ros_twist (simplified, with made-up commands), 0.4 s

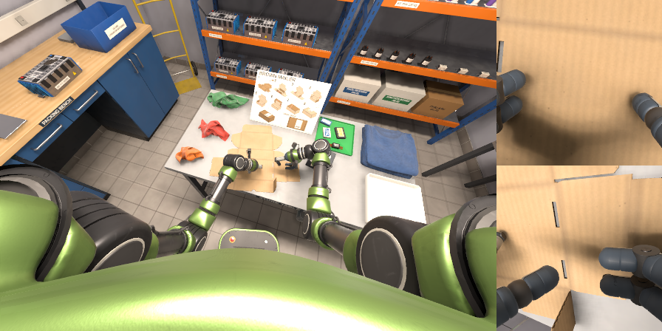R 513 -157 54, 0 34 -94, 0 -94 -34, 29, tips 0 -24 129, 12 23 130, -12 22 130. L 514 25 21, 39 4 -92, 1 -100 -3, 90, tips 0 54 145, 12 -52 147, -12 -55 145. Base. Camera 92 3 872, 45 3 -89, 6 -100 0

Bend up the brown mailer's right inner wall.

right_twist: {linear: {x: -0.078, y: -0.114, z: -0.054}, angular: {x: -0.20, y: 0.01, z: -0.11}}
right_gripper: {position: 0.029}
right_thumb: {thumb_x: 0.000, thumb_y: 0.000, thumb_z: 0.000}
right_index: {index_x: 0.000, index_y: 0.000, index_z: 0.000}
right_middle: {middle_x: 0.000, middle_y: 0.000, middle_z: 0.000}
left_twist: {linear: {x: -0.003, y: 0.007, z: 0.009}, angular: {x: 0.00, y: 0.00, z: -0.02}}
left_gripper: {position: 0.088}
left_thumb: {thumb_x: 0.000, thumb_y: 0.000, thumb_z: 0.000}
left_index: {index_x: 0.000, index_y: 0.000, index_z: 0.000}
left_middle: {middle_x: 0.000, middle_y: 0.000, middle_z: 0.000}
cmd_vel: {linear: {x: 0.000, y: 0.000}, angular: {z: 0.000}}
